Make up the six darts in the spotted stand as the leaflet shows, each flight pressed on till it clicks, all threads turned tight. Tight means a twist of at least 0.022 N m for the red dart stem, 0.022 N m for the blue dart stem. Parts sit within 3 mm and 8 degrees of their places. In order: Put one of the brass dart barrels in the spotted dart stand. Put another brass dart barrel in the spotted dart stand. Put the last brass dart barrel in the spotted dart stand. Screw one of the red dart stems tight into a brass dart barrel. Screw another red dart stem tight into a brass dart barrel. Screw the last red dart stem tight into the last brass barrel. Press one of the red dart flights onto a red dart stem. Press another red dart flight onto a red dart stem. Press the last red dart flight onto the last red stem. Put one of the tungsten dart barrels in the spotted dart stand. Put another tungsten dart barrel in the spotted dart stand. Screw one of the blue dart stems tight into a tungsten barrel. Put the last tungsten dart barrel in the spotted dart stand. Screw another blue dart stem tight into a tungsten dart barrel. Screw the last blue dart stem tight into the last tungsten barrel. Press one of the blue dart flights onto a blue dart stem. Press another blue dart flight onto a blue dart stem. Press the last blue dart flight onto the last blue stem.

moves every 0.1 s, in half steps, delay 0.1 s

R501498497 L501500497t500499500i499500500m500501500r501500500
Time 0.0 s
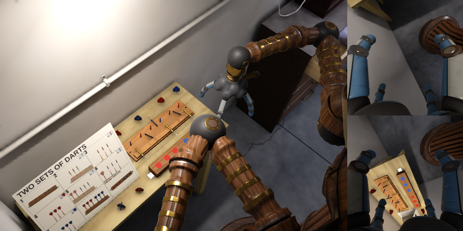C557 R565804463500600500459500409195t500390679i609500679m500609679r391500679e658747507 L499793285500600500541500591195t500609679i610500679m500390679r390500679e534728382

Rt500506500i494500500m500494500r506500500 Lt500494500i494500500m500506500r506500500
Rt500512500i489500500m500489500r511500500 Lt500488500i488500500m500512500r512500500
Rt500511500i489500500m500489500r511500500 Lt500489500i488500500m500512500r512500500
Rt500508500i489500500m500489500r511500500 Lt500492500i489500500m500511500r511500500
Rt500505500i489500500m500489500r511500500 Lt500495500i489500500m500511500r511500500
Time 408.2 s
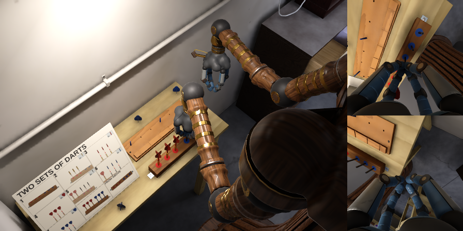C557 R558830504500592461592515535014t500484679i516500679m500517679r484500679e611755441 L526828441500600500591500542000t500508679i510499679m500490678r491499678e550765339

L501506496500582500500t498489493
L501506496500594500500t498489493
L498508496500596500500t498489494i486501492
L501506496500584500500t498489494m503517490
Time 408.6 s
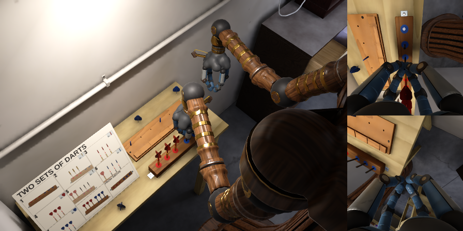C557 R558830504500592461592515535014t500484679i516500679m500517679r484500679e611755441 L526828441500600500598500478000t500508679i509498679m498490679r491501678e550765339

L501498496500548500500t498489494i486502492
L501494496500504500500t498489493m504517490r512496493
L499494497500456500500t498489494i487503493m505516491r511496494
L499496497500422500500t498492495i491503495m505513492r508496495
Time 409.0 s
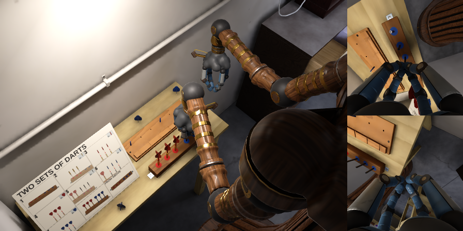C557 R558830504500592461592515535014t500484679i516500679m500517679r484500679e611755441 L526828440500600500596500474000t500508679i509498679m498489679r491500678e550765339

L501498496500410500500t498491494i489503493m505515491r510496494
L501498496500406500500t498489494i487503492m504516490r512497493
L499500497501418498500t498489494i486502492m504517490
L499506497501454498500t498489494
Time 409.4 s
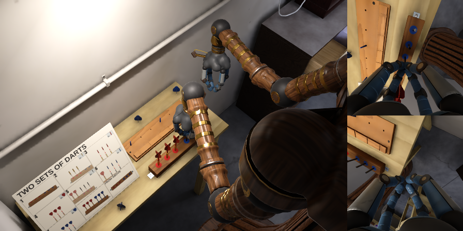C557 R558830504500592461592515535014t500484679i516500679m500517679r484500679e611755441 L526828440500600500592500539000t500508679i510499679m499489679r491500678e550765339

L499510497500498500500t498489493r512496493
L501508498502548501500t498489493
L501508496500582500500t498489493
L499508494500594500500t498489494i486503492
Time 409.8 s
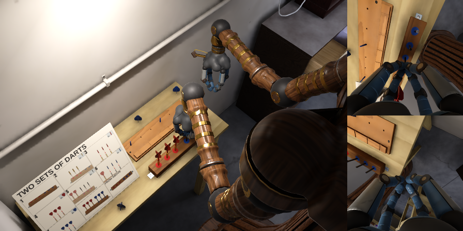C557 R558830504500592461592515535014t500484679i516500679m500517679r484500679e611755441 L526828440500600500599500514000t500508678i509498679m499489679r491500678e550765339

L501506496500594500500t498489494
L501504496500584500500t498489494
L501500496500550500500t498489493i486504492
L501494496500504500500t498489493
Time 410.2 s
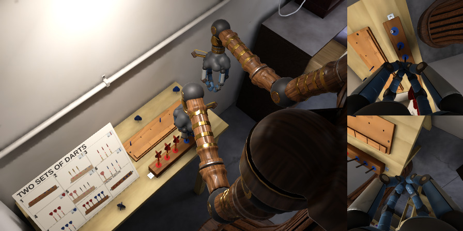C557 R558830504500592461592515535014t500484679i516500679m500517679r484500679e611755441 L526828440500600500591500459000t500508679i509499679m499489679r491500678e549765338

L499494497500456500500t498489493
L499496497500422500500t498490494i488503493m505515490r510496494
L501498496500408500500t498489494i486503492m504517490r512496494
L501498496500406500500t498489493r512496493
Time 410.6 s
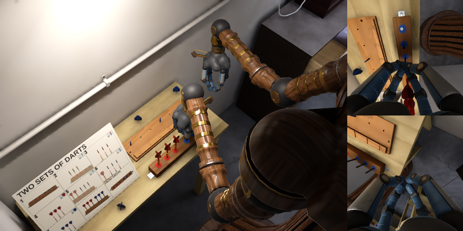C557 R558830504500592461592515535014t500484679i516500679m500517679r484500679e611755441 L526828440500600500600500508000t500508679i510500679m500489679r491499678e550765339

L499500497500420500500t498489494i486502492
L499506497500456500500t498489493m503517489
L501510498500498500500t498489493i485501491r511498493
L501508496500546500500t498489493r511499493
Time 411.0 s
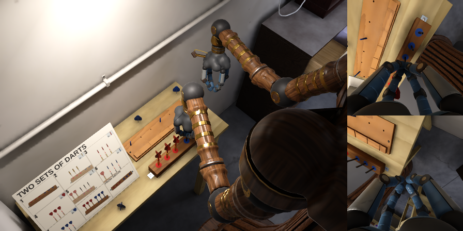C557 R558830504500592461592515535014t500484679i516500679m500517679r484500679e611755441 L526828441500600500591500542000t500507678i510500680m502489679r492498678e550765339

L501508496500580500500t498489494i485500492m501517490
L501506496500594500500t498489494
L498506496500596500500t498489494
L501506496500584500500t498489493i485500491
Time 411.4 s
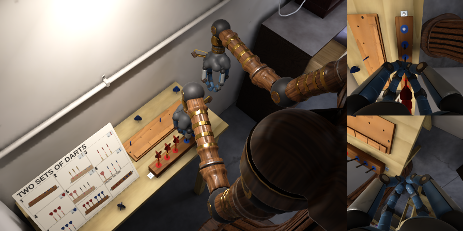C557 R558830504500592461592515535014t500484679i516500679m500517679r484500679e611755441 L526828441500600500598500478000t500507679i510500680m500489679r491499678e549765339

L501500496500548500500t498490493
L501494496500504500500t498490493r511499493
L501494496500456500500t498490494i486501492m502517490r511499494
L501496496500422500500t498492496i490500494m502514492r508499496
